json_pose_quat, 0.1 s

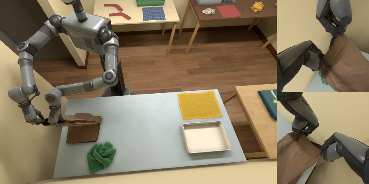R 727 -13 449, -1 11 -99, 80 60 6, 0, tips 16 46 120, 24 54 124, 6 54 124, -13 50 121. L 692 97 430, -1 11 -99, -100 -2 1, 1, tips 15 -35 124, 24 -51 125, 6 -54 127, -13 -48 121. Base. Camera 720 690 1329, -43 -18 -88, -37 93 0
{"right": {"position": [0.727, -0.013, 0.449], "rotation": [0.030, -0.444, -0.894, -0.047], "gripper": 0.000, "thumb": [0.016, 0.046, 0.120], "index": [0.024, 0.054, 0.124], "middle": [0.006, 0.054, 0.124], "ring": [-0.013, 0.050, 0.121]}, "left": {"position": [0.692, 0.097, 0.430], "rotation": [0.033, -0.714, 0.698, 0.042], "gripper": 0.001, "thumb": [0.015, -0.035, 0.124], "index": [0.024, -0.051, 0.125], "middle": [0.006, -0.054, 0.127], "ring": [-0.013, -0.048, 0.121]}, "base": [0.000, 0.000, 0.000]}

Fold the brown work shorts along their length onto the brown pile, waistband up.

{"right": {"position": [0.730, -0.013, 0.454], "rotation": [0.034, -0.443, -0.895, -0.044], "thumb": [0.021, 0.068, 0.109], "index": [0.022, 0.037, 0.116], "middle": [0.006, 0.047, 0.120], "ring": [-0.013, 0.051, 0.121]}, "left": {"position": [0.696, 0.097, 0.435], "rotation": [0.028, -0.717, 0.695, 0.043], "gripper": 0.000, "thumb": [0.021, -0.071, 0.107], "index": [0.022, -0.029, 0.114], "middle": [0.006, -0.040, 0.119]}}
